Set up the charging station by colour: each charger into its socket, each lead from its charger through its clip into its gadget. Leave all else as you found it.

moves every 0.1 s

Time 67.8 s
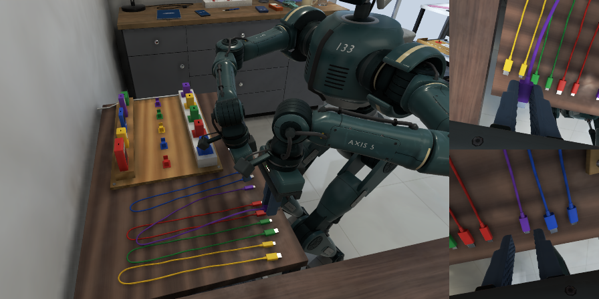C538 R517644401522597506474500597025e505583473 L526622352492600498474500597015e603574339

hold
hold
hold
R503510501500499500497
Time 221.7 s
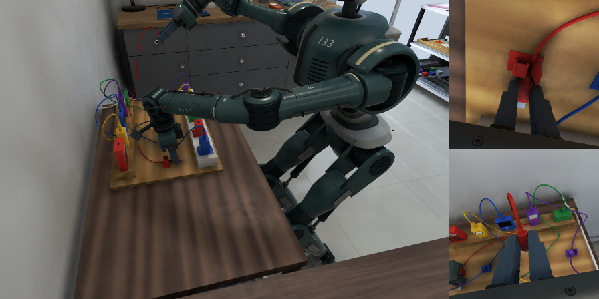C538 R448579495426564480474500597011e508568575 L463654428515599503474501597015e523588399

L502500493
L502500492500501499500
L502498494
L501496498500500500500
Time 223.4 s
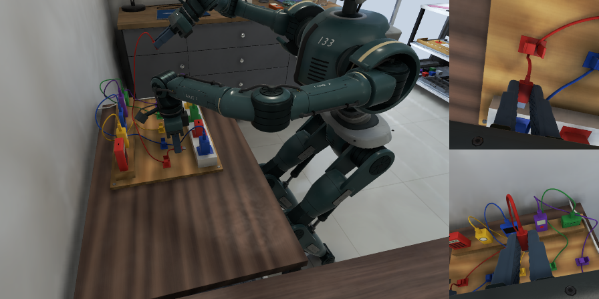C538 R445582489423560480474500597011e505568571 L466641427505600500475501597015e526581388

R491508483499500504500 L503475503496500519500e511480474
R491508483499500504500 L503475503496500519500e511479478
R491508483499500503500 L503475504496500519500
R491508483499500503500 L503476506495500519500
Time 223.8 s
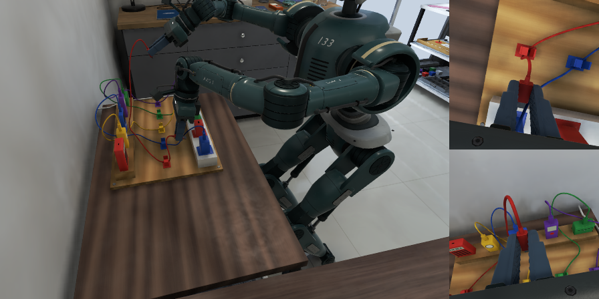C538 R440586481420555479475500597011e502570565 L467630429474596492474501597015e531573379

R491508484499500504500 L504477509495500519500
R491509484499500504500 L504478511496500518500
R492508484499500504500 L505480514496501518500
R491508484499500504500 L505482516495500519500
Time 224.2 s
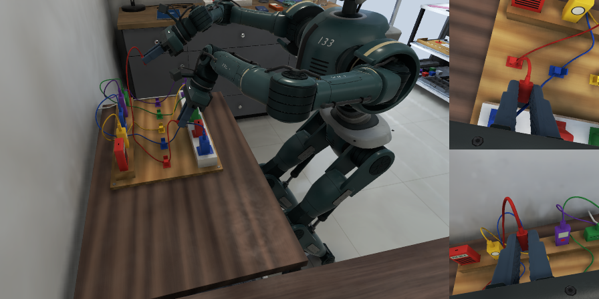C538 R437589475417551478475500597011e499573560 L468622433453587487474501597015e533568376

R491508483499500503500 L506485519495500519500
R491508483499500503500 L506488522495500519500
R492508483499500504500 L506490523496501519500
R491508484499500504500 L506492524496500519500
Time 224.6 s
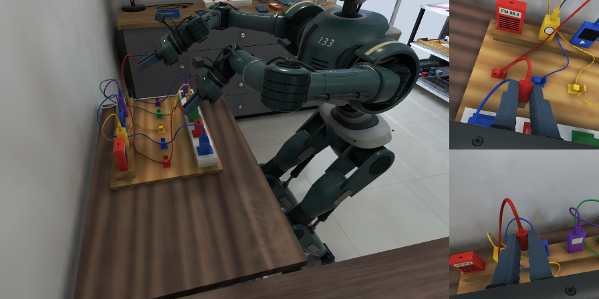C538 R434593467415547478475500597011e496575553 L471616442431569481475501597015e530565382

R492507485499500504500 L507496523496500519500
R494506488499500503500 L508500523495500519500
R496504492500499503500 L509505522495500519500
L509510519495500519500
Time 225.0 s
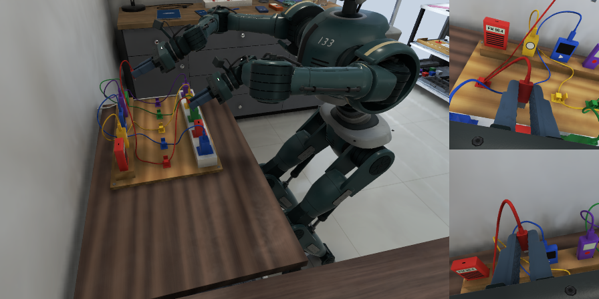C538 R431595462412542477474500597011e494577549 L474616452413543477474500597015e525567393

R500500500500500500500 L509516515495500519500
L509520509495500519500
L509520505496500519500
L507516503496501519500
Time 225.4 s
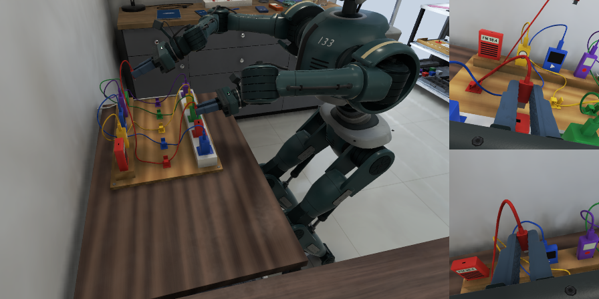C538 R431595462413543477474500597011e494577549 L478624456405516475474500597015e522575405

L504510502497500515500
L502505501498500507500
hold
hold
hold
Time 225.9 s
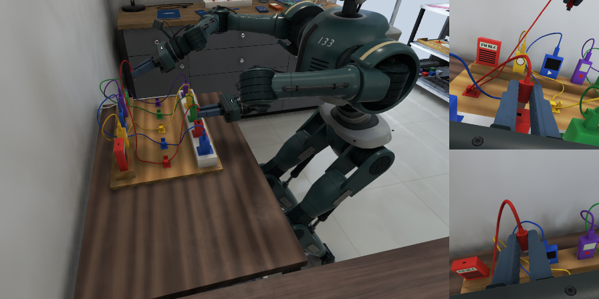C538 R431595462413542477474500597011e494577549 L479626456403506475475500597015e521580410

hold
L500504499
L500509498500499499500
L500510499
L500507500
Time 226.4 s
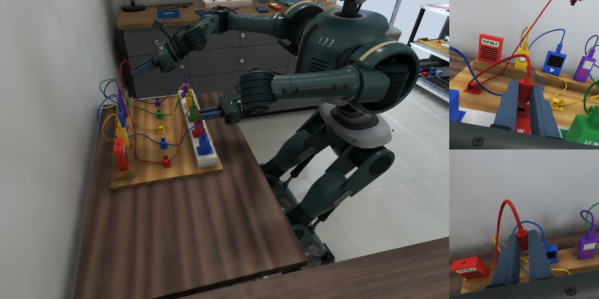C538 R431595462413543477474500597011e494577549 L478629456404506474474500596015e521582410

L500506500
L500507500500500499500
hold
hold
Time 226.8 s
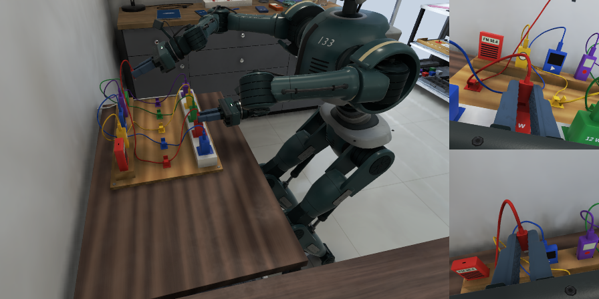C538 R431595462412542477474500597011e494577549 L479630456404506474474500596015e521583411

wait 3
L500507499501500498500
L499510499
L499513499500500497500e500503502
L499514500500500495500
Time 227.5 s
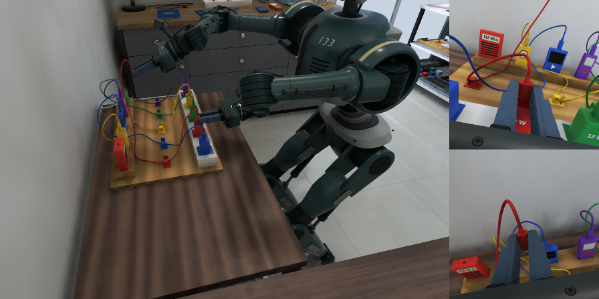C538 R431595462412542477474500597011e494577549 L479631456404506474474499596015e521583411

L500511500
hold
hold
L499506499500501498500
L499502499500501499516
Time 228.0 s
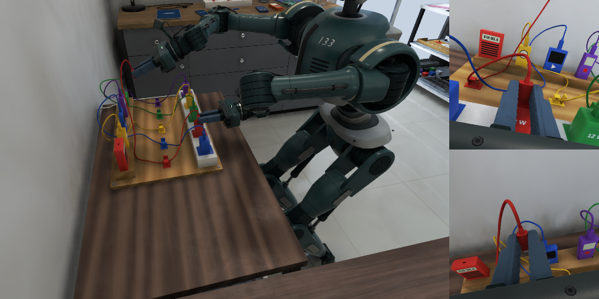C538 R431595462412542477474500597011e494577549 L479632456404506474474500596015e521583411

L499501499500500499500
hold
L501499500500500500500
L502498501500500499497
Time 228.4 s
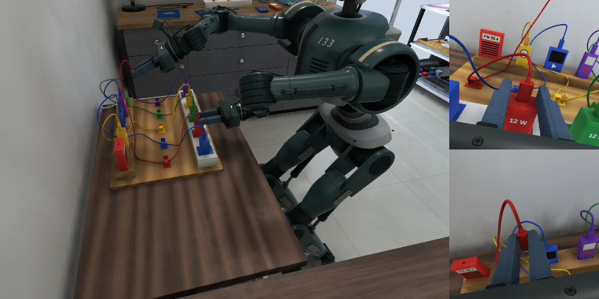C538 R431595462413542477474500597011e494577549 L479632456404507474474500596031e521583411

L510489503501500495500
L517477504502500491500
L517464503503500489500
L511456499503500488500
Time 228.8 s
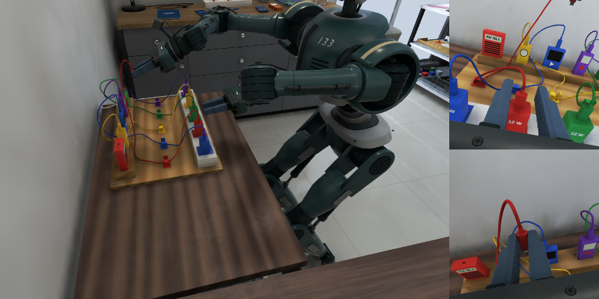C538 R431595462413542477474500597011e494577549 L484621457406520474474500596028e521577408

L509457487503500488500
R500501497 L509465474503500488500
R499505485500500502500 L511478461503500489500
R499510471499500503500 L511487454503500489500
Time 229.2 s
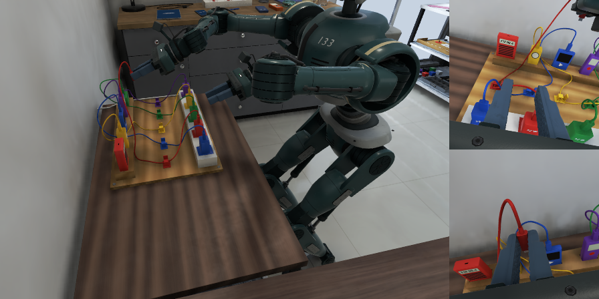C538 R431596460412542477474500597011e494578547 L488608448410535476474500597028e526566391

R499515459499500504500 L512493451503500488500
R500516454499500504500 L512494451503500488500
R500516452499500504500 L512494451503500488500
R500516452499500504500 L512494451503499489500e550492448
